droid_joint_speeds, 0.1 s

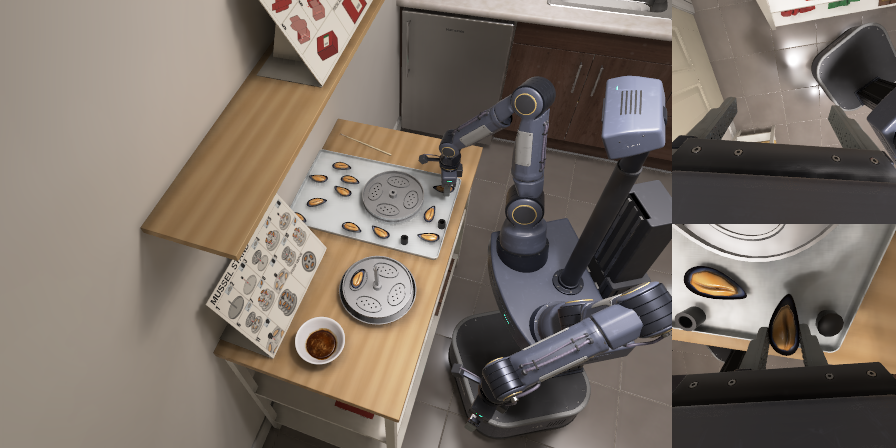R joints 25 0 -23 127 -22 40 -19, 226 -428 59, 0 -1 -100, -25 -97 1, 35. L joints -6 3 -21 106 -16 65 -54, 377 343 181, 6 -6 -100, -70 -71 0, 110. Torso joints 512. Base. Camera 664 682 1503, -2 -59 -81, -98 16 -10

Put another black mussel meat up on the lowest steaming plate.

[-0.32, -0.03, 0.33, -0.11, -0.12, 0.32, 0.22, 0.72, 0.00, 0.00, 0.00, 0.00, 0.00, 0.00, 0.00, 0.00, 0.000, 0.000, 0.000, 0.00]
